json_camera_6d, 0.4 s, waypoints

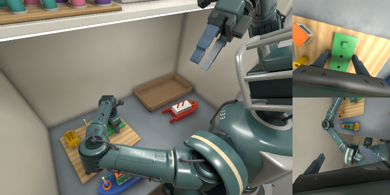R 137 -87 342, -43 85 31, 52 -5 85, 110. L -189 173 818, -2 73 68, 67 51 -53, 72. Base. Camera 710, 2 -73 -68
{"right": {"position": [0.137, -0.087, 0.342], "rotation": [-0.734, -0.532, 0.422, 0.524, -0.048, 0.850], "gripper": 0.110}, "left": {"position": [-0.189, 0.173, 0.818], "rotation": [0.739, -0.445, 0.505, 0.673, 0.512, -0.534], "gripper": 0.072}, "base": [0.000, 0.000, 0.000]}

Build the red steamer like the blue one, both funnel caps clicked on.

{"right": {"position": [0.137, -0.087, 0.343], "rotation": [-0.734, -0.532, 0.422, 0.524, -0.048, 0.850], "gripper": 0.110}, "left": {"position": [-0.189, 0.173, 0.818], "rotation": [0.740, -0.445, 0.505, 0.673, 0.512, -0.534], "gripper": 0.060}, "base": [0.000, 0.000, 0.000]}
